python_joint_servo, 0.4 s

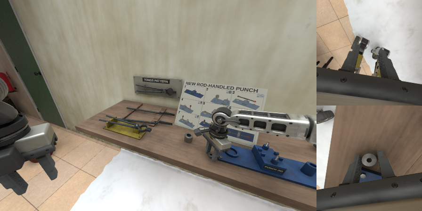R joints 94 81 -106 111 -93 79 -53, 369 -389 835, 0 0 -100, 99 -13 0, 33. L joints 124 48 -107 119 -66 87 -97, 358 171 1002, 0 0 -100, 26 -97 0, 40. Torso joints 348. Base. Camera 126 -32 1254, 85 -32 -42, -35 -94 0
right.servo_j([1.648, 1.413, -1.853, 1.932, -1.630, 1.378, -0.919])
right.gripper.move(0.033)
left.servo_j([2.165, 0.836, -1.863, 2.083, -1.156, 1.522, -1.697])
left.gripper.move(0.040)
torso.move(0.348)
base.move(0.000, 0.000, 0.000)

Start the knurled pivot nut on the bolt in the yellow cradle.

right.servo_j([1.660, 1.417, -1.840, 1.937, -1.622, 1.400, -0.919])
right.gripper.move(0.000)
left.servo_j([2.165, 0.837, -1.863, 2.084, -1.156, 1.522, -1.697])
